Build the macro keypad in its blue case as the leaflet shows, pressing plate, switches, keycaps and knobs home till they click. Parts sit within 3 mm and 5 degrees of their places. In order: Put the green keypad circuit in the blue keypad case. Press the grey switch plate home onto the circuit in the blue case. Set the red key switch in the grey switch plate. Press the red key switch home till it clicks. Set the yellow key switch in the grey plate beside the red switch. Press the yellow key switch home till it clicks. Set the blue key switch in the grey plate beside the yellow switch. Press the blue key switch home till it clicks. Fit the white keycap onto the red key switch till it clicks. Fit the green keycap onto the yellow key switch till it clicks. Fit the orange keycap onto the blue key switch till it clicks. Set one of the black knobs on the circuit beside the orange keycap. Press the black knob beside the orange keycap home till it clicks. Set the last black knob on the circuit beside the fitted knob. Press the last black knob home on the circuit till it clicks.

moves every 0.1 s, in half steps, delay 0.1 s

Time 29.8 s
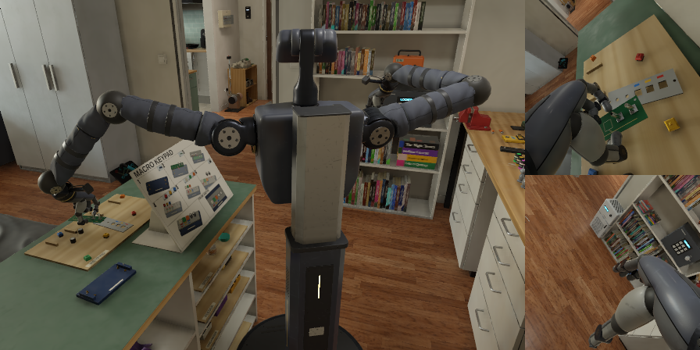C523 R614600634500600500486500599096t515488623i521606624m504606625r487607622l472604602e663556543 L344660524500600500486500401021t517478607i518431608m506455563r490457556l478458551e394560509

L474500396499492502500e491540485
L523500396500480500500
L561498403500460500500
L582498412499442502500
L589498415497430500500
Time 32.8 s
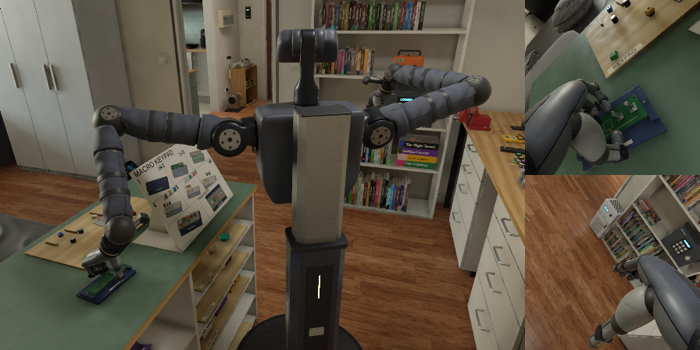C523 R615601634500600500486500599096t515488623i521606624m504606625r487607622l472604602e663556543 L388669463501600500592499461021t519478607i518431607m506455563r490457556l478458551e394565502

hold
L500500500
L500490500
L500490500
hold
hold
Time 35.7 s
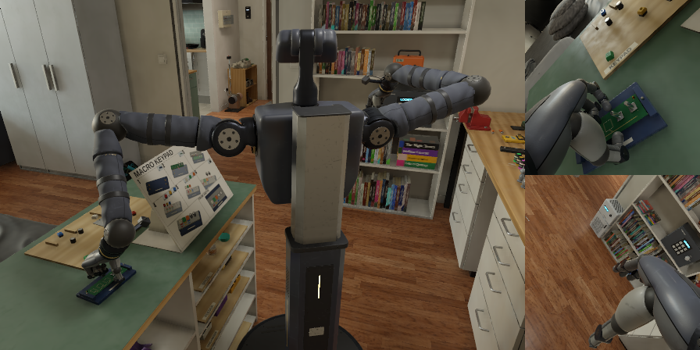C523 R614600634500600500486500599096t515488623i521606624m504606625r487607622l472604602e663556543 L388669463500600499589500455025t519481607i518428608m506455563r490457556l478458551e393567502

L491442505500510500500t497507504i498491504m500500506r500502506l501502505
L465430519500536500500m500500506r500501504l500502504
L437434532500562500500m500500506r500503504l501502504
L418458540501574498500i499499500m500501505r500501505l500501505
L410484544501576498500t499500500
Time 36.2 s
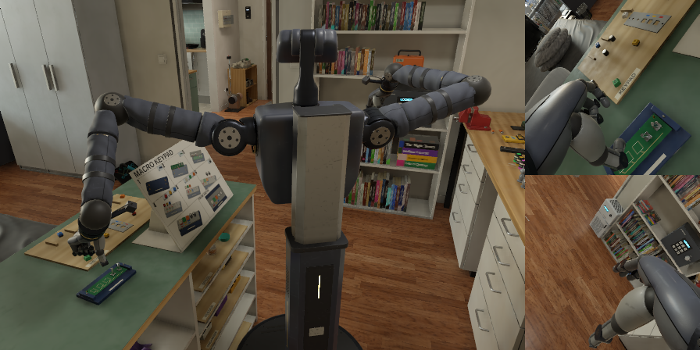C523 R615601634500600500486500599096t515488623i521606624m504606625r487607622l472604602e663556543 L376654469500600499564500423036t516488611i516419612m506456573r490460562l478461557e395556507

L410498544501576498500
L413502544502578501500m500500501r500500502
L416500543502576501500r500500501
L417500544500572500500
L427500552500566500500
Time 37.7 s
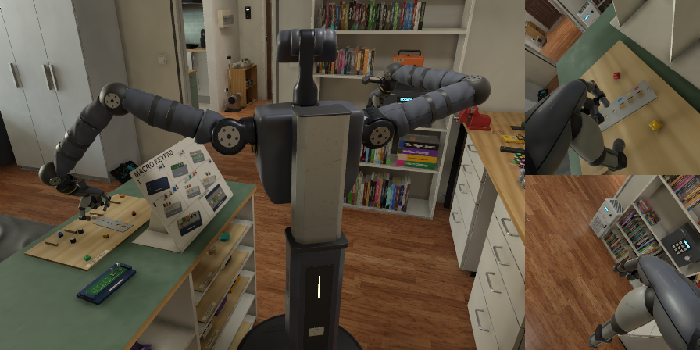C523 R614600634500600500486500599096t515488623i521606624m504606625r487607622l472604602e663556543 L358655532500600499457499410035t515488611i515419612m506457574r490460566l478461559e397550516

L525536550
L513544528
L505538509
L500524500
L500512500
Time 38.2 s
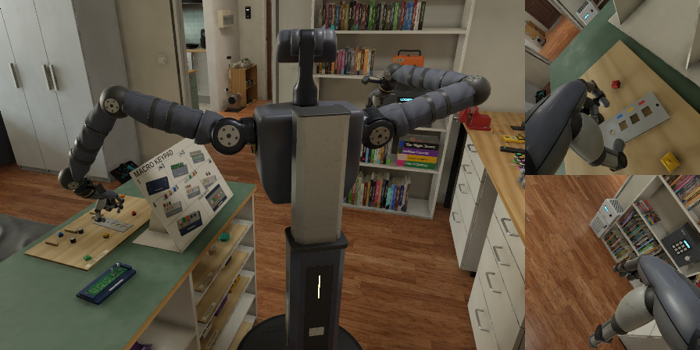C523 R614600634500600500486500599096t515488623i521606624m504606625r487607622l472604602e663556543 L362665540500600500457500410035t515488611i515419612m506457574r490460566l478461559e395555516

hold
hold
hold
L500510500500498500500
L500522500
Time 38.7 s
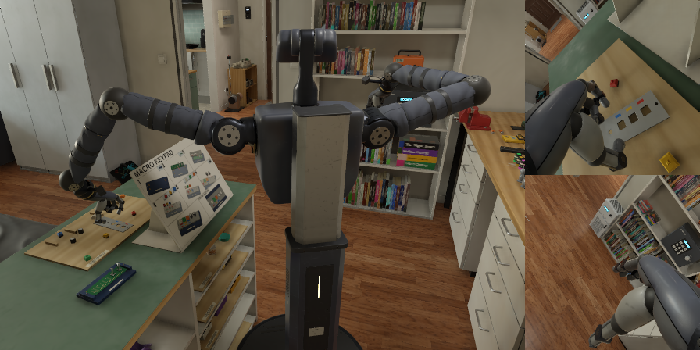C523 R614600634500600500486500599096t515488623i521606624m504606625r487607622l472604602e663556543 L362666540500600500458500409035t515488611i515419612m506457574r490460566l478461559e395556515

L500526500500498500500
L500522500
L500518500
L500512500
L501508498
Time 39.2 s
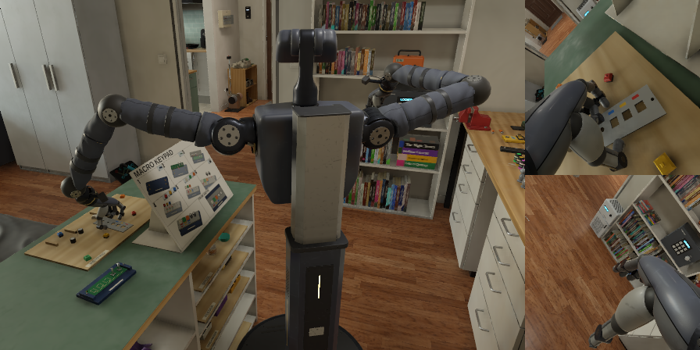C523 R614600634500600500486500599096t515488623i521606624m504606625r487607622l472604602e663556543 L362671540500600500459500409035t515488611i515419612m506457574r490460566l478461559e394560514

L501510498t501496496i501504496
L500512500t501495496i501505496
Li501505497
L500506500t501496499i501504500
Lt500496499i500504499m500500499r500500499
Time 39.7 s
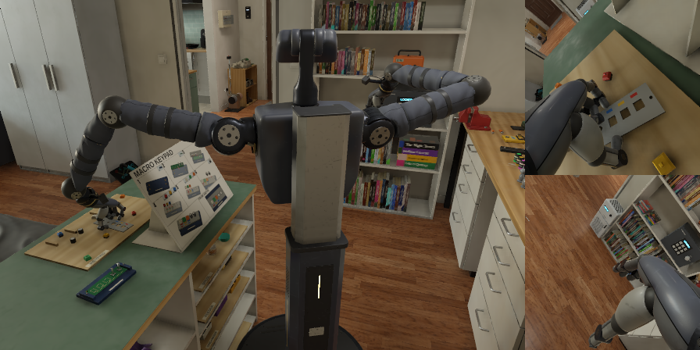C523 R614600634500600500486500599096t515488623i521606624m504606625r487607622l472604602e663556543 L361672540500600500459500409029t516484607i516422607m506457574r490460566l478461559e394561514

Lm500500497r500500498l501499498
Lr500500497
Li501505499m500500497l501499498
Lr500499498l500500498
hold
hold
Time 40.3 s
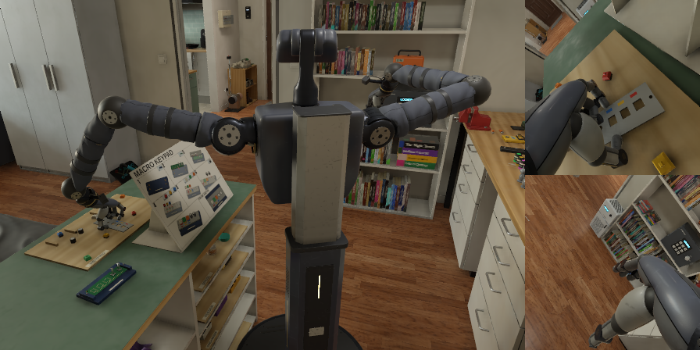C523 R614600634500600500486500599096t515488623i521606624m504606625r487607622l472604602e663556543 L361672540500600500459500409029t516483607i516422607m506456570r490459562l479460556e394561514

L503498500
L503490500
L500482500
L501476498
L503460492500504500500t500495499i501507499m500500498r500500498l500499499
L506448479500510500500e513460515
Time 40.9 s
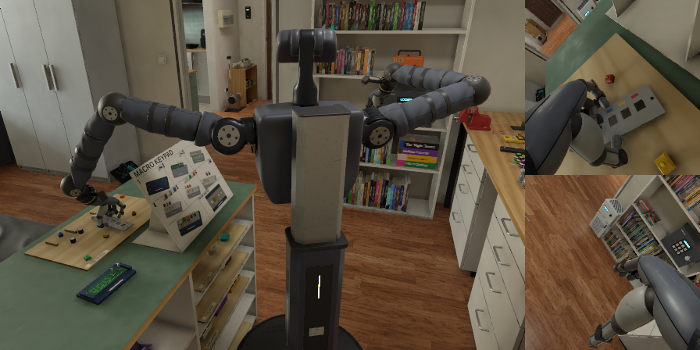C523 R614600634500600500486500599096t515488623i521606624m504606625r487607622l472604602e663556543 L362668539500600500458500409029t516483607i516422607m506456570r490459562l479461556e395556515

L517454445498530499500t500493498i501509498m500500497l500499498
L529468411498550496500
L532484393498562496500t500492498i501510497r500499498
L533496389497570498500
L535502390495574496500t500490497i502511496m500499498l501500499
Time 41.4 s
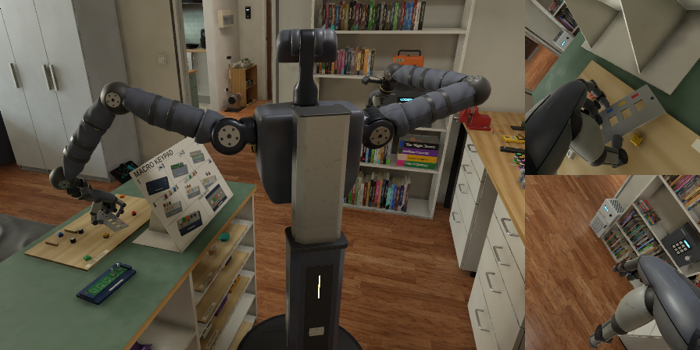C523 R614600634500600500486500599096t515488623i521606624m504606625r487607622l472604602e663556543 L368659519501600499426500433029t516483607i516422608m506456567r490458560l478459554e397552515

L535502393495576496500
L535500393494576498500t500489497i502513496m500499498r500499498l500499498e501498511
L535500390494576498500e503492515
L535500390494574498500t500488496i502514495m500500498
L535502393494568501500
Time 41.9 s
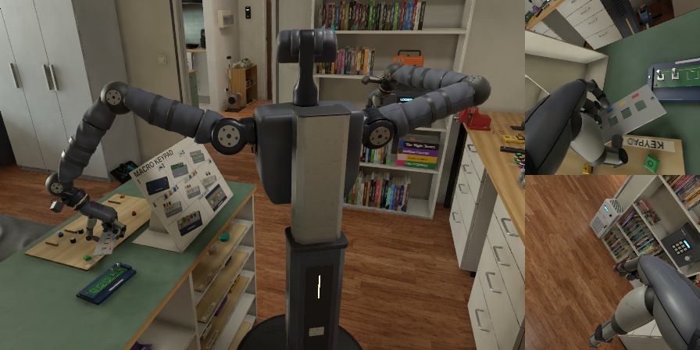C523 R614600634500600500486500599096t515488623i521606624m504606625r487607622l472604602e663556543 L378659489500600494400500497029t517482607i517422608m506455565r490457557l478458552e397550517

L532502401494558501500
L528500413496546499500
L523502429497530500500i501514495r499500499l500500499
L519506444499516502500
L514510460
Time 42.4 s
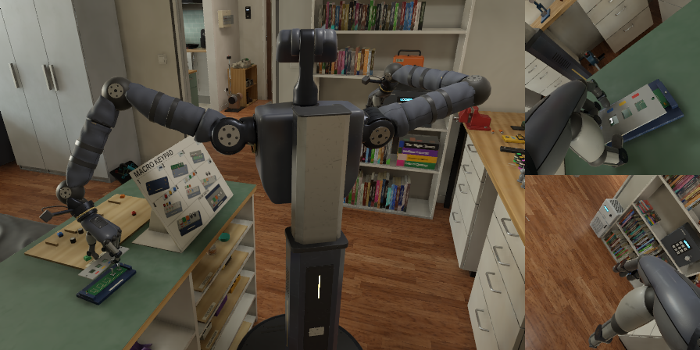C523 R614600634500600500486500599096t515488623i521606624m504606625r487607622l472604602e663556543 L386659466496600493408500539029t517482607i517422608m506455563r490457557l478458551e398549515

L507510475
L503506490
hold
hold
L500502500498500499500
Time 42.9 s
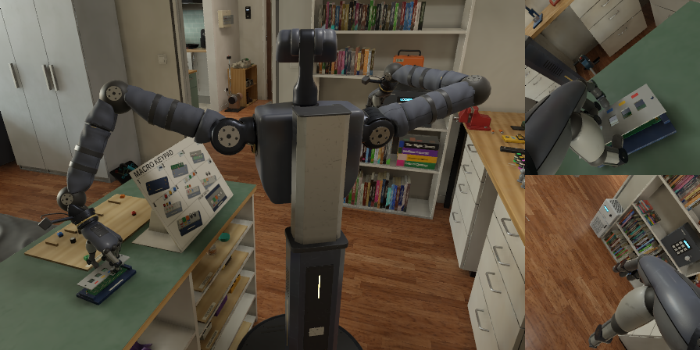C523 R614600634500600500486500599096t515488623i521606624m504606625r487607622l472604602e663556543 L387661461496600492408500540029t517482608i516422608m506455563r490457556l478458551e397550514

L500506500498502499500
L499510502497504500500
L499510502497504500500
L500510500
L500510500
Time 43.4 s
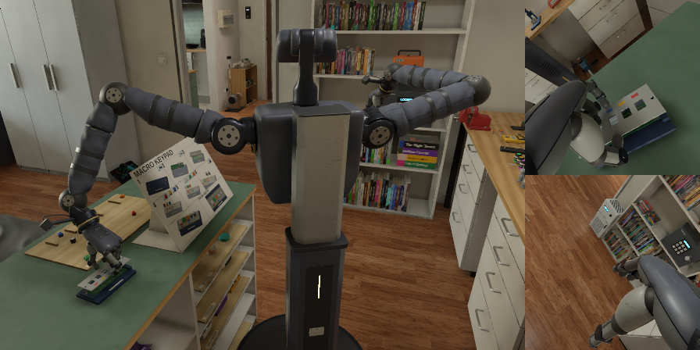C523 R614600634500600500486500599096t515488623i521606624m504606625r487607622l472604602e663556543 L387663461497599491409501542029t517482608i516422608m506455563r490457556l478458551e396552514

L500512500
L500512500
L500510500
L500510500
L500510500
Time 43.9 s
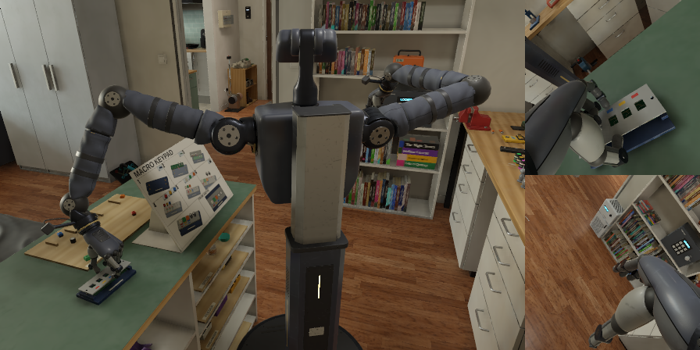C523 R614600634500600500486500599096t515488623i521606624m504606625r487607622l472604602e663556543 L387666461497599491409501542029t517482608i516422608m506455563r490457556l478458551e396554513

L500512500t498488496
L500512500
hold
hold
hold
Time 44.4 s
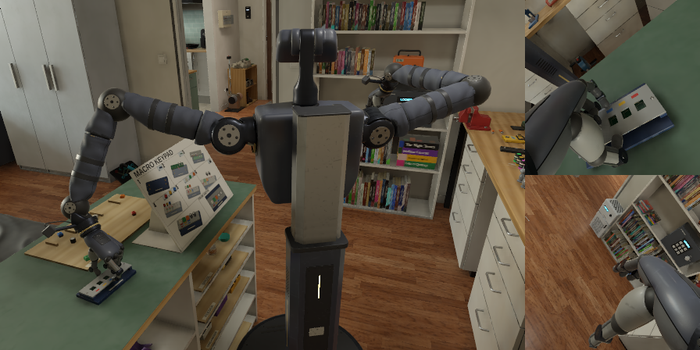C523 R614601634500600500486500599096t515488623i521606624m504606625r487607622l472604602e663556543 L387668461496599490409501542029t517482607i516422608m506455563r490457556l478458551e395555513

L503512500
L503516500
L502522501
L502526501
L503532500t500488497
L503534500
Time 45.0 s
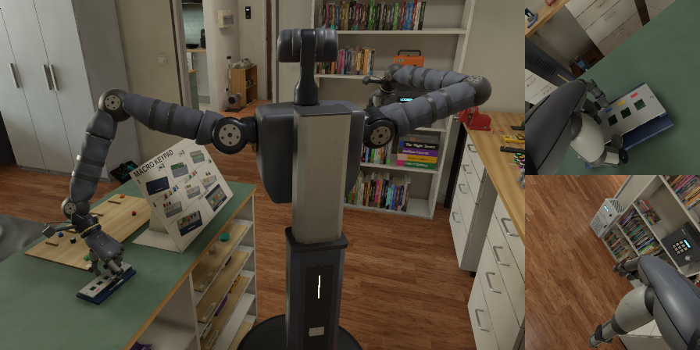C523 R615601634500600500486500599096t515488623i521606624m504606625r487607622l472604602e663556543 L387668461496599490409500542029t517482606i516421606m506455563r490457556l478458551e395557513

hold
hold
hold
hold
L503522500
L503512500t500491499i501511499
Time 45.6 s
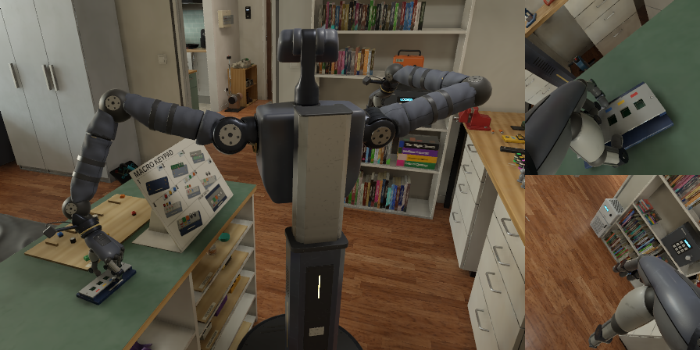C523 R615601634500600500486500599096t515488623i521606624m504606625r487607622l472604602e663556543 L387669462495599490409500542029t517482606i516421606m506455563r490457556l478458551e395556513

L503504500t500497500i500504500
L503498500t500501500i500499501
L503496500t500502500i499498503
Lt499504503i499496506
L501496498t499504504i499497505
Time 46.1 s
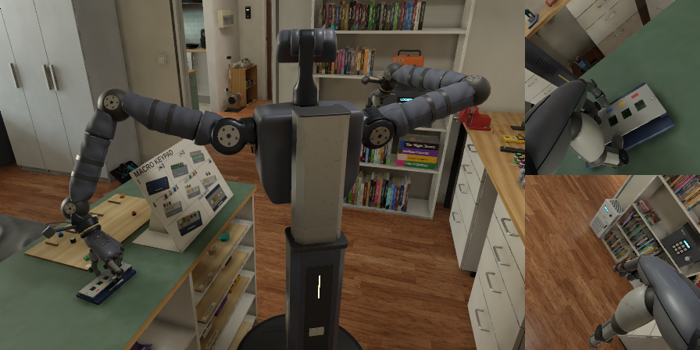C523 R614600634500600500485500599096t515488623i521606624m504606625r487607622l472604602e663556543 L387668461497599491409501542032t517484607i515419610m506455563r490457556l478458551e395556513

L500492500t499504505m500501502r500501502l500501501
L500476500504500498500i500500501m500501506l501502503
L498456499508500496500t499501502r500502506l501502506
L500448497511500496500m500500506r500501504l501501504
L501452498511500496500m500500505
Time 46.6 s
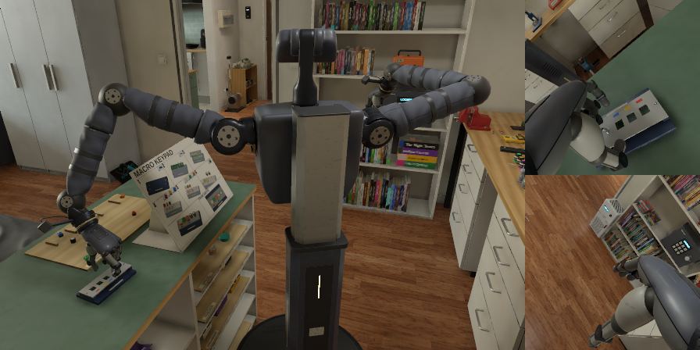C523 R614600634500600500486500599096t515488623i521606624m504606625r487607622l472604602e663556543 L387660461499600496409501542036t515488612i515418613m506457569r490459561l478461556e397550513

L500464500508500496500m500500504r500500502l500500502
L498476499506500499500i500500501m500500503
L498488499503500500500r500500502
Lr500500502l501500502
Lr500500502
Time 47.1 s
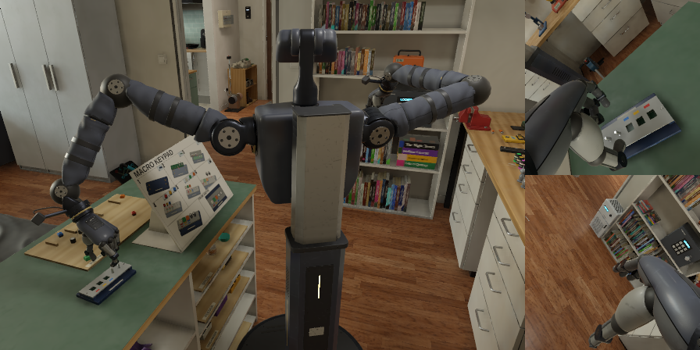C523 R614600634500600500486500599096t515488623i521606624m504606625r487607622l472604602e663556543 L387654461500600500409500542036t515488613i515417614m506457574r490459564l478461559e399546512

Lr500500502
hold
Lt501502503i500497504
Lt502509508i499490509
Lt502516511i500482510
Lt498520507i501483505
Lt499515503i502491502
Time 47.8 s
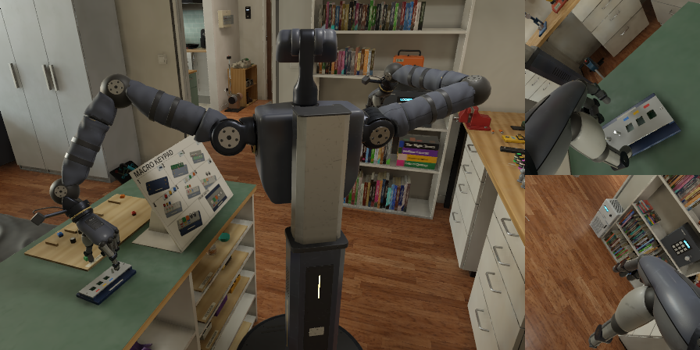C523 R614600634500600500486500599096t515488623i521606624m504606625r487607622l472604602e663556543 L387654461500600500409500542061t517504624i514399624m506457574r490459566l479461559e399546513

Lt500507500i501495500
Lt500503500
hold
L499500504t499493501i500504501
L495500532500498500500t499484501i499512501e501498518
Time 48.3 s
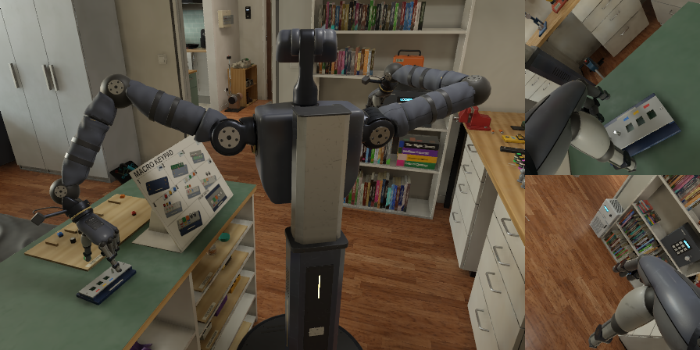C523 R614600634500600500486500599096t515488623i521606624m504606625r487607622l472604602e663556543 L387654462500600500409500542068t515510623i516397625m506457574r490459566l479461559e399546513

L492500565500492500500t500484501i500512501
L489500598500480500500t500488500i500508499
L486500619500468500500t500488500i500508499
L484500625500460500500t500486500i500511500
L486500626500456500500t500487500i500513500
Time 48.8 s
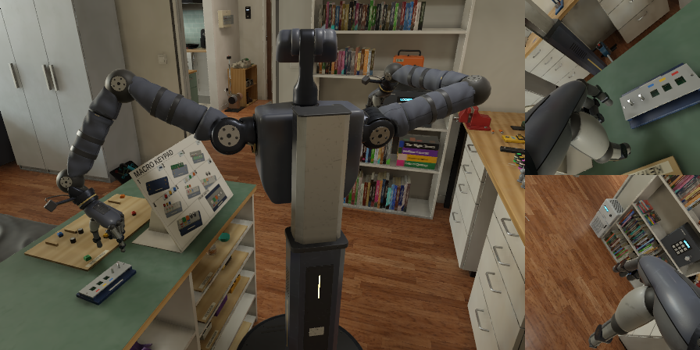C523 R614601634500600500486500599096t515488623i521606624m504606625r487607622l472604602e663556543 L384654488500600499402500521037t515487624i515415625m506457574r490459566l479461559e400543520

L486500626501454498500t500490500i500512500
L486500626503450500500t500492500i500512500e501504518
L486500626502450501500t500492500i500511500
L484500627502450501500t500498499i500505499
L484500627503452500500t500499500i500503500
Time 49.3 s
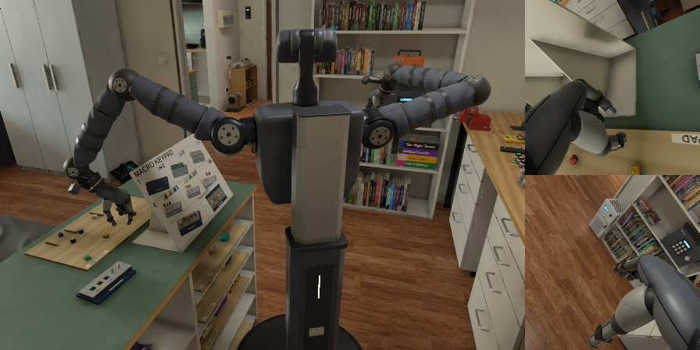C523 R614600634500600500486500599096t515488623i521606624m504606625r487607622l472604602e663556543 L380654523500600499403500476015t515474624i515432625m506457574r490459566l479461559e401544525

L484500625503456500500t500498499i500504499
L486504616502462501500t501489498i501512498m500500498r500500498l500500498e499510524
L488508603502468501500t500499500i500501500m499500500r500501500l500501500
L490520581502478501500t501493499i501506499m500500499r500500499l500500499
L493530558502488501500t499504501i499494501m500500501r500500501l500500501
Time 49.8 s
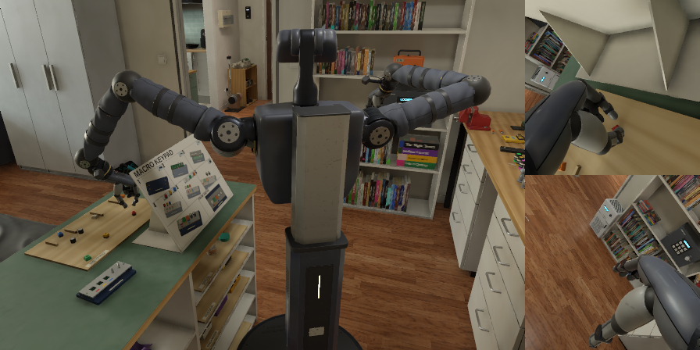C523 R614601634500600500486500599096t515488623i521606624m504606625r487607622l472604602e663556543 L376656552500600499415500447008t515470623i516438625m506457573r490460565l478461559e400547530

L494534531i499496501r500500501
L494530511
L499516502
L500504500
hold
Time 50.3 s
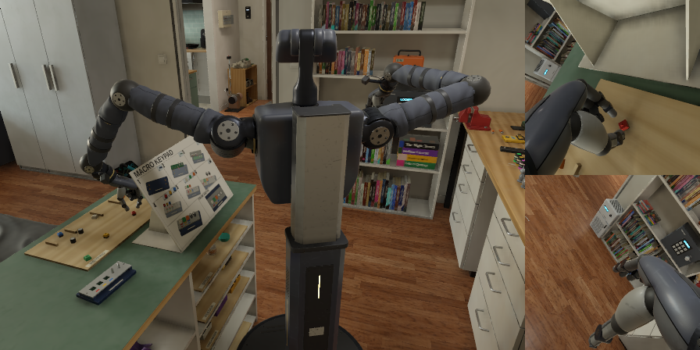C523 R614600634500600500486500599096t515488623i521606624m504606625r487607622l472604602e663556543 L375662556500600500417500445012t515472624i515435625m506457574r490460566l478461559e398553531

hold
L501508498
L501516498
L501518498
L501516498t500496500i500504500
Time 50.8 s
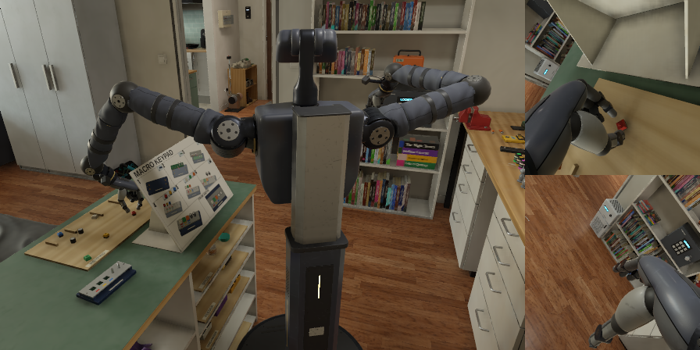C523 R614600634500600500486500599096t515488623i521606624m504606625r487607622l472604602e663556543 L375665556500600500417500445012t515472624i515435625m506457574r490460566l478461559e397554530

L500512500i500505500
L500506500t500496500i500505500
Lt500497500i501506500
Lt500497500i501506500
Lt500497500i501506500
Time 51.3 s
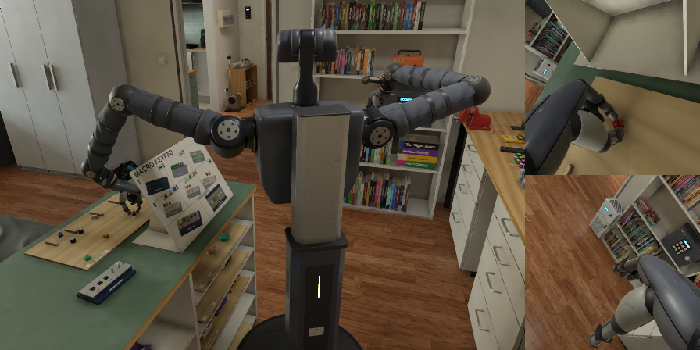C523 R614600634500600500486500599096t515488623i521606624m504606625r487607622l472604602e663556543 L376666556500600500417500445004t515468624i516441626m506457574r490460566l478461559e397556530

Lt500498499i500504498
Lt501493498i501508497m500500498r500499498l501500499
Lt502488496i502511495m500500497r500500497l501500497
L500496500t502487496i502511496m500500497
L498472496t501487496i502511496m500500497r500500497e509478507
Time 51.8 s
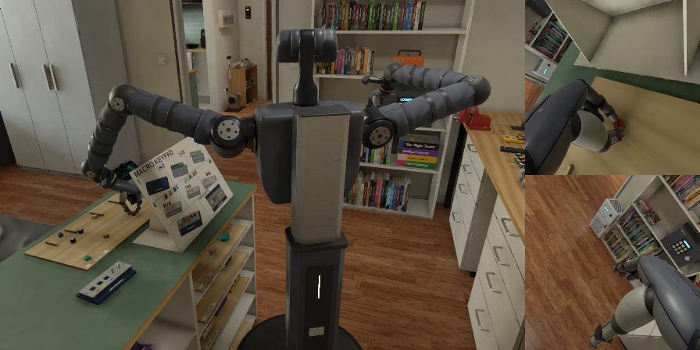C523 R614600634500600500486500599096t515488623i521606624m504606625r487607622l472604602e663556543 L376666556500600500417500445002t515467624i516444625m506456571r490460563l479461557e397555530

L491446485m500500497r500500497l501499498e515462504
L472442458m500500497l501499498e509470489
L453454427m500500497r500500497l500499498e498490473
L437476408e487516465
L432494401t502488496m500500497r500499497l500500498e478538463
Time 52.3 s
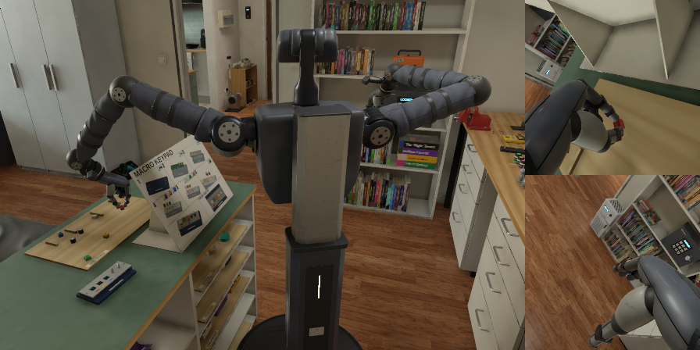C523 R615601634500600500486500599096t515488623i521606624m504606625r487607622l472604602e663556543 L366654542499600500417500445002t515467624i516444625m506456567r490460560l479460554e398551526

L431502400
L432502401498498499500m500500497r500499498l500499498
L434502400498488499500
L436502400500474500500
L448502401499452502500m500499498r500499499l500499499
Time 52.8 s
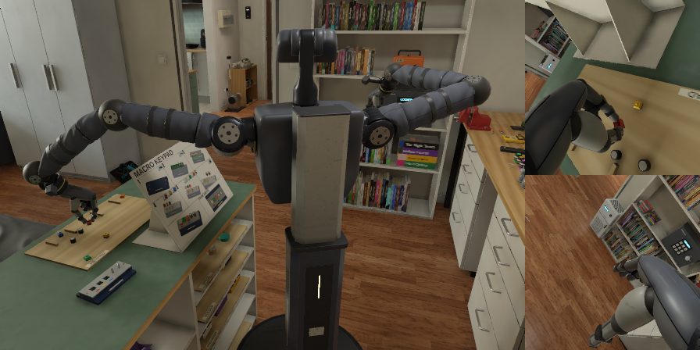C523 R614601634500600500486500599096t515488623i521606624m504606625r487607622l472604602e663556543 L348654515501600501423501437001t515466624i516444625m507456564r490459557l478459552e392568512

L465502405499434502500
L492502410499426502500
L515500415499422502500r499499499
L533500422499420502500e505468514
L545500429499422502500
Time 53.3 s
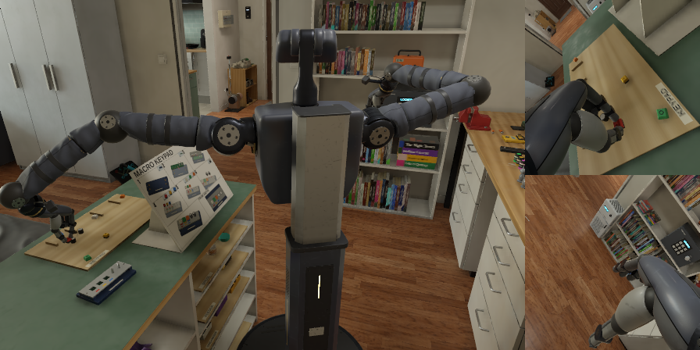C523 R614600634500600500486500599096t515488623i521606624m504606625r487607622l472604602e663556543 L348654491500600501480501402002t515466624i516444625m507455562r490457556l478458551e392568508

L550500433499424502500
L552500437499424502500
L554500438499424502500
L555500436500424500500
L556500432498424499500
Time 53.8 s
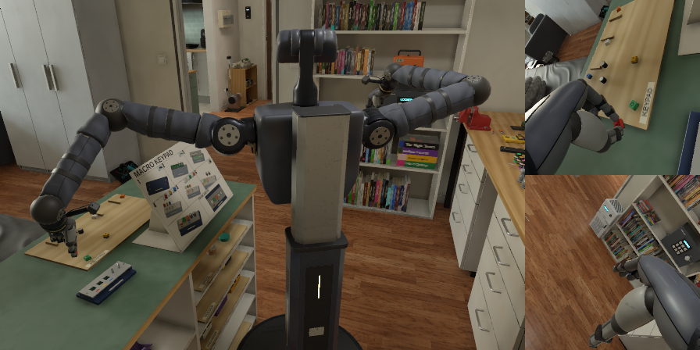C523 R614600634500600500486500599096t515488623i521606624m504606625r487607622l472604602e663556543 L362654473499600500551501414002t515466624i516444625m507455562r489457556l478458551e394561509

L559502432498424499500
L559502432500430500500
L557502433500438500500
L548504441498458499500
L540506452498478499500
